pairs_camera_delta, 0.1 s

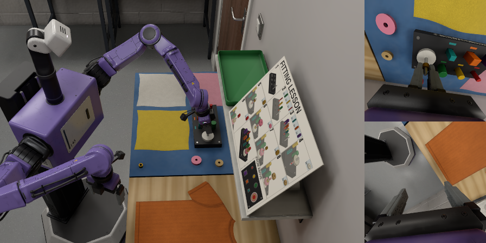R -255 250 1259, -2 66 75, 92 30 -23, 94. L 121 35 1678, 26 63 73, -5 -75 66, 17. Base. Camera 1367, 2 -66 -75

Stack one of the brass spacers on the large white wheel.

R: position x=+0 y=+0 z=+0 | L: position x=+0 y=+4 z=+5 grip=-17
